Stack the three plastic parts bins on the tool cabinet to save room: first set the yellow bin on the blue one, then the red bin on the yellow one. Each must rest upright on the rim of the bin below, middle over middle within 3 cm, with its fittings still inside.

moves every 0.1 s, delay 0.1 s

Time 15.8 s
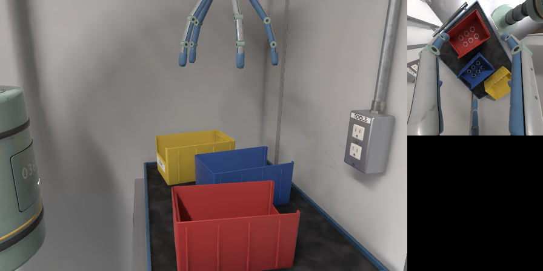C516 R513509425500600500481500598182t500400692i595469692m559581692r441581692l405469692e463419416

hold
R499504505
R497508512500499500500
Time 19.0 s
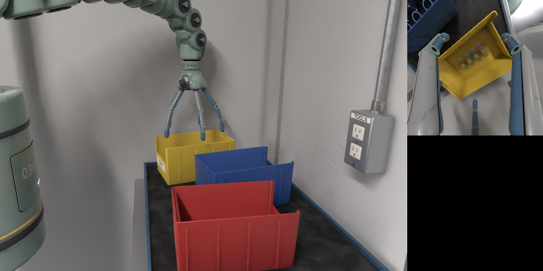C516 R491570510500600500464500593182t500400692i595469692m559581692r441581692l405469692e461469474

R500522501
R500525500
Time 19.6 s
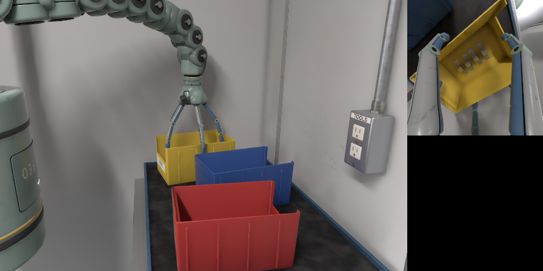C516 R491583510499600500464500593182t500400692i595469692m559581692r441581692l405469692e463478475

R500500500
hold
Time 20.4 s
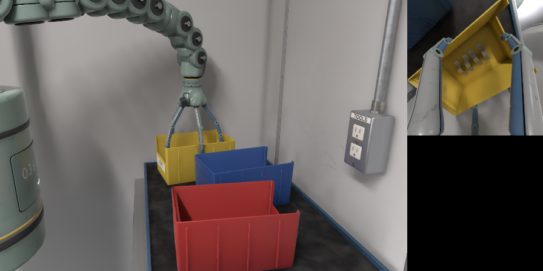C516 R491583510500600500464500593161t500411696i595469692m550569695r449570695l405469692e463478475

Rt500520505m492489502r509488503
Rt500522505m491488502r510487503
Rt500522505
hold
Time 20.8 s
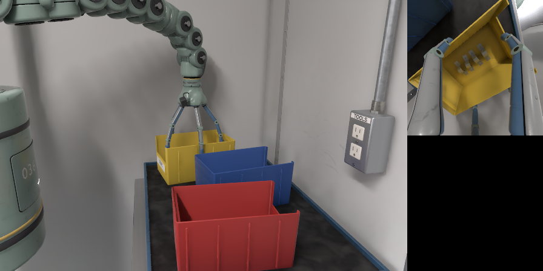C516 R491583510500600500464500593162t500411696i595469692m550569695r449570695l405469692e463478475

hold
R500493500
R500483500
R501468500
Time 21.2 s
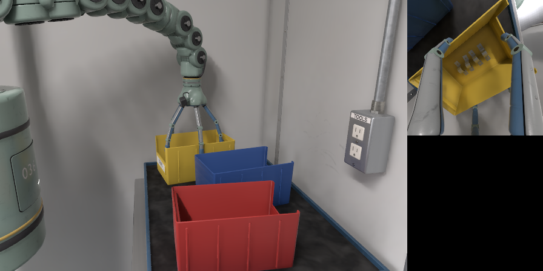C516 R491581510499600500464500593162t500411696i595469692m550569695r449570695l405469692e462476475

R502456499
R505451494500499500500
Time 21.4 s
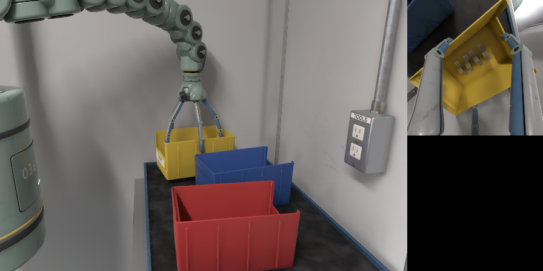C516 R491574510500600500464500593162t500411696i595469692m550569695r449570695l405469692e461469474

R509451487
R516454479500499500500
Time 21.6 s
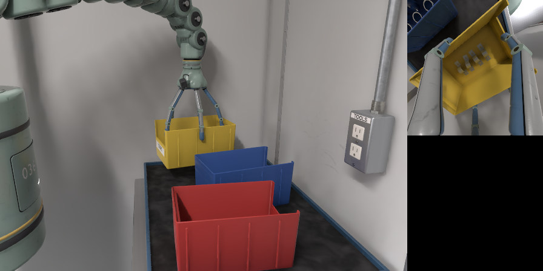C516 R492564508500600500463500593162t500411696i595469692m551570695r449570695l405469692e461462471

R519460472
R522467469499498500500
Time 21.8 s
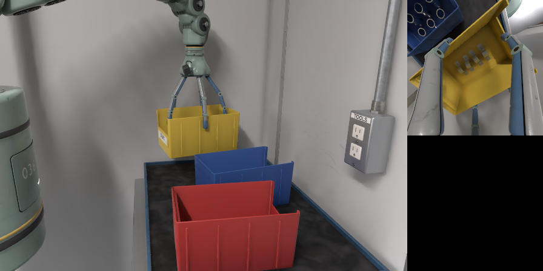C516 R496555503500600501463499593162t500411696i595469692m551570695r449570695l405469692e463455467

R522473469
R517480475
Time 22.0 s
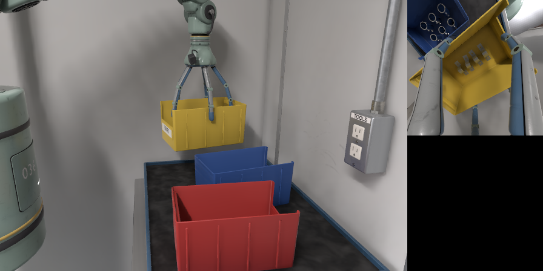C516 R500548497500600500461500592162t500411696i595469692m550569695r449570695l405469692e465452462

R512486482500499500500
R506492492500499500500
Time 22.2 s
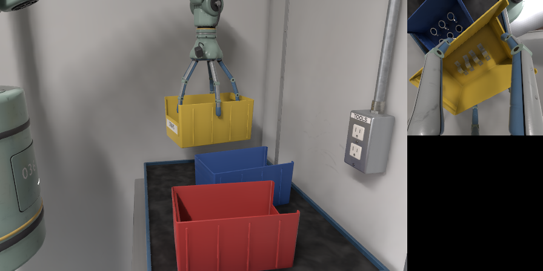C516 R504545492499600500461500592162t500411696i595469692m550570695r449570695l405469692e466450459

hold
hold
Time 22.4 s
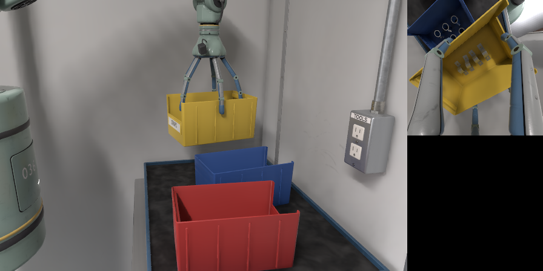C516 R505543490499600500460499592162t500411696i595469692m550570695r449570695l405469692e467450459

hold
R505499492
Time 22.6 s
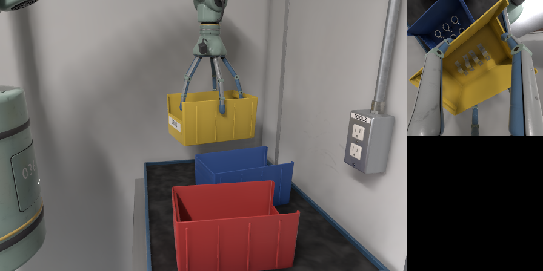C516 R505544491499600500460500592162t500411696i595469692m550570695r449570695l405469692e467450459

R511499482
R519500471500499499500
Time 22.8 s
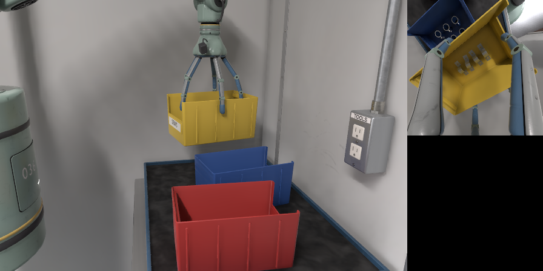C516 R506544488499600500460500592162t500411696i595469692m551570695r449570695l405469692e468450457

R524499464500498499500
R527499458499498499500
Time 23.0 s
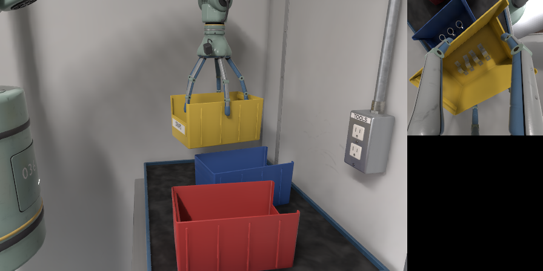C516 R511544482500600500459500591162t500411696i595469692m551570695r449570695l405469692e471449452

R528500457499498499500
R525503461
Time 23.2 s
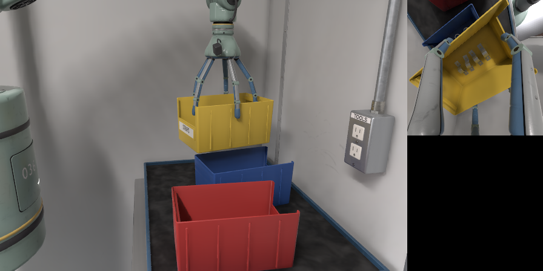C516 R517544472500600500458500591162t500411696i595469692m551570695r449570695l405469692e475450446

R520507468500499499500
R512512480
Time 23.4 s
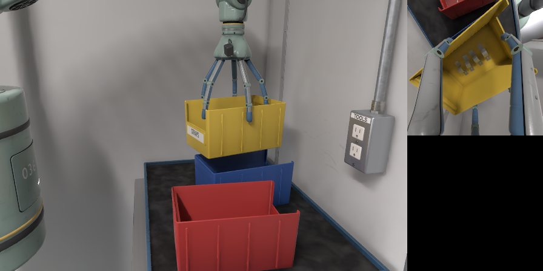C516 R522545465501600500457500590162t500411696i595469692m551570695r449570695l405469692e478452442

R505515490
R501513498
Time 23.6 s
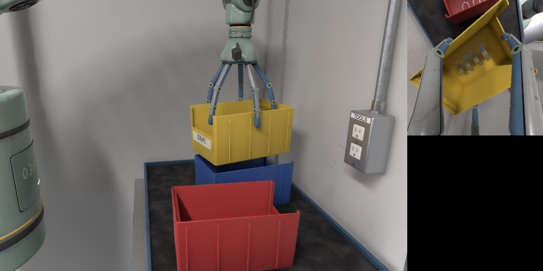C516 R525548461501600500456500590162t500411696i595469692m551570695r449570695l405469692e480454440

R500508500
R500503500
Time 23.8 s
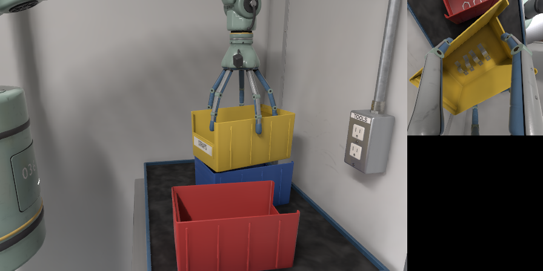C516 R525551461501600500456501590162t500411696i595469692m551570695r449570695l405469692e480455440

hold
hold
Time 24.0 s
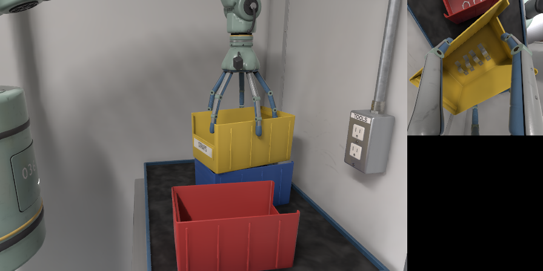C516 R525551461501600500457501590162t500411696i595469692m551570694r449570695l405469692e480455440

Rt500484494m505507498r495507498
Rt500479492m509512496r491513496
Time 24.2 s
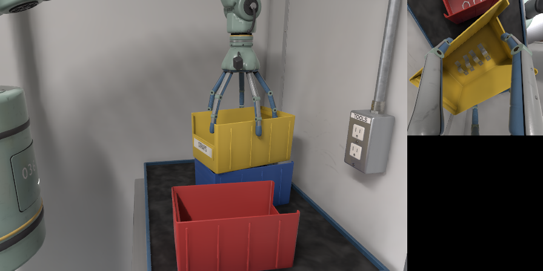C516 R525551461501600500457501590164t500409696i595469692m551570694r449570695l405469692e480455440

Rt500479492m511516494r489516494
R500501500t500480490m510513495r490514494
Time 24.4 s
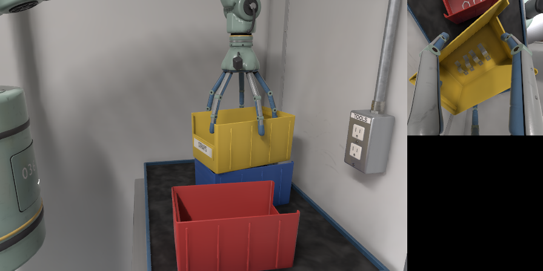C516 R525551461501600500457501590182t500391689i595469692m559581691r441581691l405469692e480455440

Rt500482490m507510496r492511495
Rt500484491m506508497r494508496
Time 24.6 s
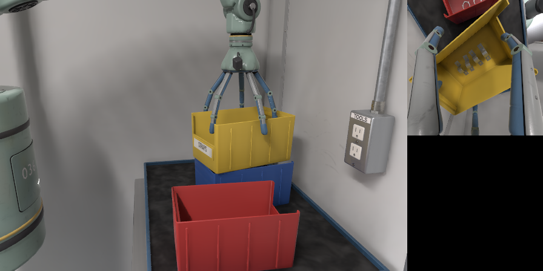C516 R525552461501600500457501590182t500379683i595469692m564588688r435589688l405469692e480455440

Rt500490493m504505497
Rt500495496
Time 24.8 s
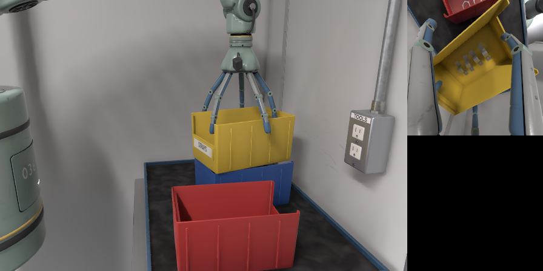C516 R525552461501600500457501590182t500371678i595469692m567592686r433593686l405469692e480455440

Rt500498498
Rt500501500
